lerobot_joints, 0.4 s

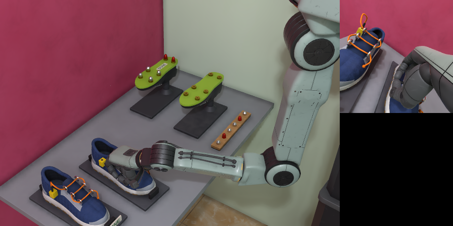R joints -38 -4 105 -34 -60 43, 537 244 888, 27 1 -96, 96 2 27, 0, tips 23 45 128, 25 65 130, 8 53 78, -14 51 69. Torso joints 739. Base. Camera -249 897 1928, 52 -60 -61, -76 -65 -1
{"j1.pos": -38.4, "j2.pos": -3.5, "j3.pos": 105.0, "j4.pos": -33.7, "j5.pos": -60.0, "j6.pos": 43.2, "grip.pos": 0, "thumb_x.pos": 22.6, "thumb_y.pos": 45.2, "thumb_z.pos": 128.2, "index_x.pos": 25.3, "index_y.pos": 64.7, "index_z.pos": 130.4, "middle_x.pos": 8.4, "middle_y.pos": 53.1, "middle_z.pos": 77.8, "ring_x.pos": -14.0, "ring_y.pos": 50.7, "ring_z.pos": 69.2, "t1.pos": 739.4, "forward.pos": 0.0, "left.pos": 0.0, "turn_left.pos": 0.0}

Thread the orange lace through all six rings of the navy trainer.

{"j1.pos": -37.0, "j2.pos": 1.1, "j3.pos": 110.5, "j4.pos": -29.8, "j5.pos": -77.3, "j6.pos": 47.2, "grip.pos": 0, "thumb_x.pos": 23.1, "thumb_y.pos": 47.5, "thumb_z.pos": 127.1, "index_x.pos": 25.9, "index_y.pos": 61.7, "index_z.pos": 128.5, "middle_x.pos": 8.4, "middle_y.pos": 53.1, "middle_z.pos": 78.3, "ring_x.pos": -13.8, "ring_y.pos": 50.7, "ring_z.pos": 69.0, "t1.pos": 739.3, "forward.pos": 0.1, "left.pos": 0.0, "turn_left.pos": 0.0}
